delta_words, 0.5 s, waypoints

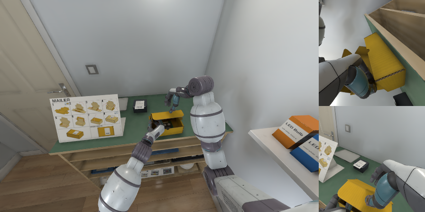R 63 419 520, -31 95 -5, -27 -4 96, 45, tips 22 25 153, 30 91 154, 6 91 154. L -41 543 519, -29 9 95, -95 11 -30, 0, tips 21 -40 153, 28 -58 153, 6 -59 154. Base. Camera 1529, 0 62 78, 100 0 0

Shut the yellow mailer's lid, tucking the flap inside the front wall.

R left 31 down 35 away 1 tipnear 7 cw 6 tipleft 9 open 1t500500500i500499500 L away 1 tipaway 0t506484496i500510496m500504498 B500500500
